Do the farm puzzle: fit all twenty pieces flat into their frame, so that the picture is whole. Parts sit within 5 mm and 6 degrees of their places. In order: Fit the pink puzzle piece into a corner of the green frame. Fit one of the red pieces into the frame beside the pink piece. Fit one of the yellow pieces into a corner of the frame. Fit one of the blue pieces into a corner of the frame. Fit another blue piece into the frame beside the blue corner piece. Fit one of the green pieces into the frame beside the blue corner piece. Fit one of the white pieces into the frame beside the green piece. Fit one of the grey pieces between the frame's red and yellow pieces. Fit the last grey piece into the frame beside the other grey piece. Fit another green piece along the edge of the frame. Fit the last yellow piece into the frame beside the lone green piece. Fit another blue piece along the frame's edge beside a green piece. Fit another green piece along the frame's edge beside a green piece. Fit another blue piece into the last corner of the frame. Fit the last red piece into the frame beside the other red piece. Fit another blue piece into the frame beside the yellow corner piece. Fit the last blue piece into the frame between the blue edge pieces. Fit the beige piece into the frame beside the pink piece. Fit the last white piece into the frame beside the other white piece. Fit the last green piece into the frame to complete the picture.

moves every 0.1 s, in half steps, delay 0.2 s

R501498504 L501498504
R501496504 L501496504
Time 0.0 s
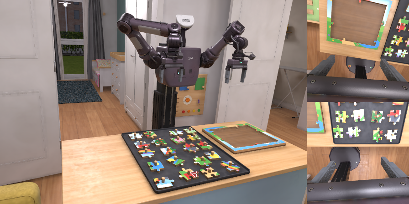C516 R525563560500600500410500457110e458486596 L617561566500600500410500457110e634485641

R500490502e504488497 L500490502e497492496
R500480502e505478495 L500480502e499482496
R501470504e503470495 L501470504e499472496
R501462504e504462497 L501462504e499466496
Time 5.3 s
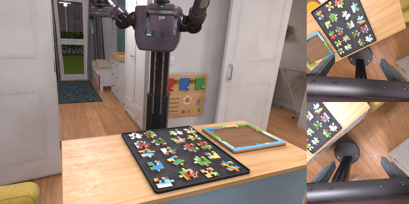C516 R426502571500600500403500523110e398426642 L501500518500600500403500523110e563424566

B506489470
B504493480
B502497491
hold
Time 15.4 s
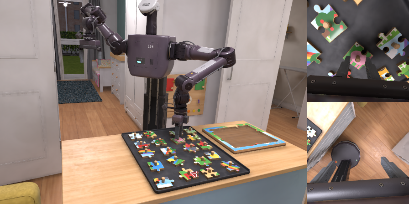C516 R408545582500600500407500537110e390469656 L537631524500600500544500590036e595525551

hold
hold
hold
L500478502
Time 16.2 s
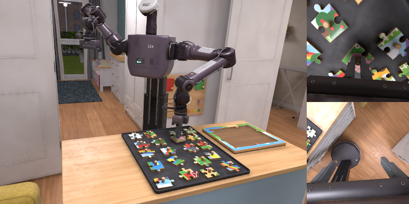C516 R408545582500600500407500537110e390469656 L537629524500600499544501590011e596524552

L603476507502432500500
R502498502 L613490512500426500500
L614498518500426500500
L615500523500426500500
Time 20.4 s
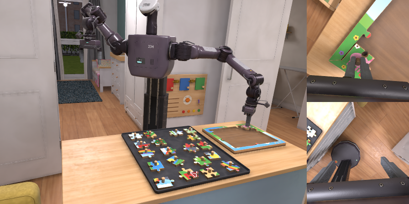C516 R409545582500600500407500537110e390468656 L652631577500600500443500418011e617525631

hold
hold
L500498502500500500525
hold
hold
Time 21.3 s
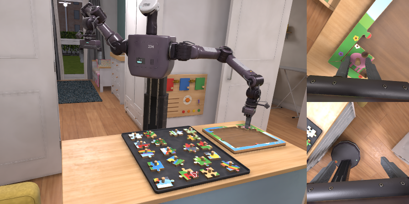C516 R409545582500600500407500537110e390468656 L652632577500600500443500418036e617526631

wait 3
L498476502
L493454497500502500500
L470450481500510500500
L444458459500520500500e503470491
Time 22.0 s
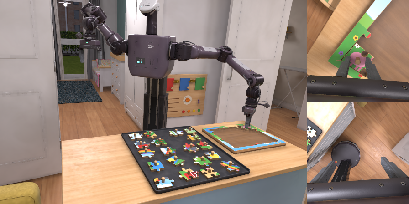C516 R409545582500600500407500537110e390468656 L652630577500600500443500418036e617525631

L421474440500528500500
L405488427500532500500
L400494421500532500500
L398498424500532500500
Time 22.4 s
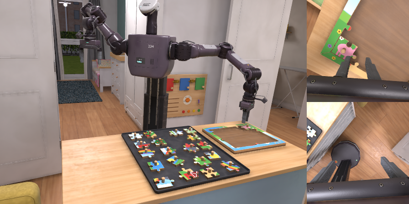C516 R408545582500600500407500537110e390468655 L641622568500600500433500426036e617519630

L398498424500532500500
L398498424500534500500e509518419
L400498423500534500500
L400498423500532500500
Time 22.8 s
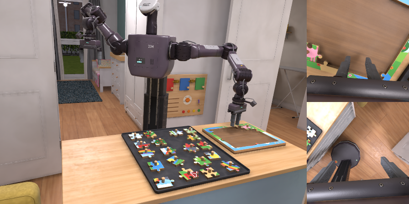C516 R409545582500600500407500537110e390468656 L619621550500600500416500445036e620520617

L400498423500532500500
L398498424498534502500
L398500424498532502500
L403504427500532500500
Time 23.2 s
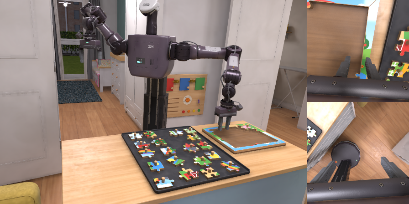C516 R409545582500600500407500537110e390468656 L597621533501600501405501468036e620523596

L417510437500528500500
L433518450498522500500
L456524469498516500500
L477524486500512500500
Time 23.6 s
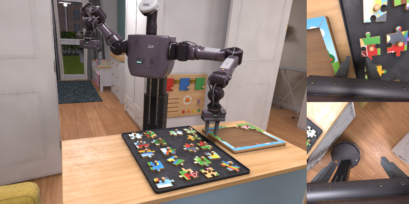C516 R408545582500600500407500537110e390468656 L576623516500600501400500492036e612525573

L491512495
L498502500
hold
hold
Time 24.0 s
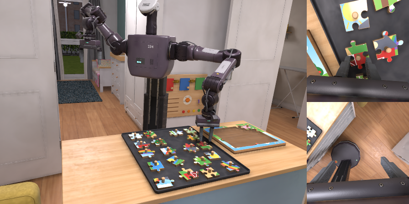C516 R409545582500600500407500537110e390469656 L570628511500600501400500501036e608527566

L498512502498500500500
L498526502498500500464
L499526504
L500520502e492500487
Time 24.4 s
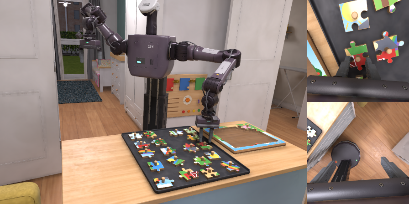C516 R408545582500600500407500537110e390469656 L570630511500600500400500501036e608527565

L500510502
hold
hold
hold
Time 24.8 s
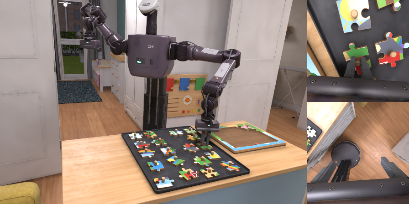C516 R409545582500600500407500537110e390468656 L570634511500600500400500501012e607527564

hold
L498484502
L501466504
L505452505500508500500
L514446510500518500500
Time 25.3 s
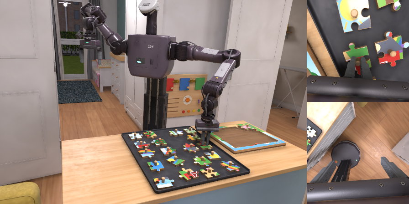C516 R409545582500600500407500537110e390468656 L569633511500600500400500501011e607527564

L534454525500540500500
L557466537500562500500
L568480543500570500500
L570490543500572500500
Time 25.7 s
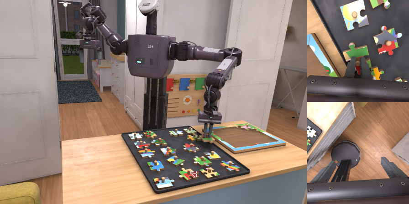C516 R408545582500600500407500537110e390468656 L573622514500600500401500517011e611525571

L572496543500574498500
L572498545500574498500e518498560
L570498545500572500500e516498558
L570498545500572500500e511496555
